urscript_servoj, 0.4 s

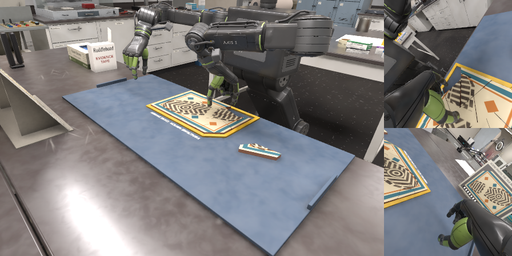R joints 98 64 -92 115 79 -59 27, 483 -215 83, 1 0 -100, 88 48 1, 30, tips 15 15 125, 15 78 125, 6 44 74, -10 40 66, -22 39 60. L joints 101 28 -101 100 122 -104 -129, 371 126 55, 11 -3 -99, 92 -37 11, 46, tips 15 -5 124, 15 -88 126, 6 -44 74, -10 -41 66, -21 -39 59. Torso joints 402. Base. Camera 951 663 399, -56 -66 -49, -77 63 2
servoj([1.7030, 1.1133, -1.6001, 2.0090, 1.3843, -1.0269, 0.4636]) # right
rq_move(174) # right
set_thumb([0.015, 0.015, 0.125]) # right
set_index([0.015, 0.078, 0.125]) # right
set_middle([0.006, 0.044, 0.074]) # right
set_ring([-0.010, 0.040, 0.066]) # right
set_little([-0.022, 0.039, 0.060]) # right
servoj([1.7690, 0.4813, -1.7577, 1.7476, 2.1247, -1.8068, -2.2559]) # left
rq_move(132) # left
set_thumb([0.015, -0.005, 0.124]) # left
set_index([0.015, -0.088, 0.126]) # left
set_middle([0.006, -0.044, 0.074]) # left
set_ring([-0.010, -0.041, 0.066]) # left
set_little([-0.021, -0.039, 0.059]) # left
set_torso([0.402])
set_base([0.000, 0.000, 0.0000])

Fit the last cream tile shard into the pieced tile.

rq_move(175) # right
set_thumb([0.015, 0.016, 0.125]) # right
set_index([0.015, 0.077, 0.126]) # right
set_ring([-0.010, 0.040, 0.065]) # right
set_little([-0.021, 0.039, 0.060]) # right
servoj([1.7827, 0.4988, -1.7457, 1.7351, 2.1561, -1.8141, -2.2107]) # left
rq_move(154) # left
set_thumb([0.015, -0.010, 0.124]) # left
set_index([0.015, -0.083, 0.126]) # left
set_ring([-0.010, -0.041, 0.065]) # left
set_base([0.000, 0.000, 0.0001])
